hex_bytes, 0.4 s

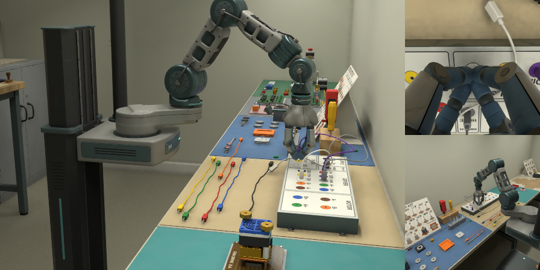R 300 446 1536, 0 100 0, 84 0 54, 1, tips 0 -10 158, 11 0 159, 0 10 158, -15 0 156. Base. Camera 525, 0 24 97, 100 -1 0

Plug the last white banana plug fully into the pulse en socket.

80580286A800800800FFF8007E081884280081B80083682A80680081C800800800
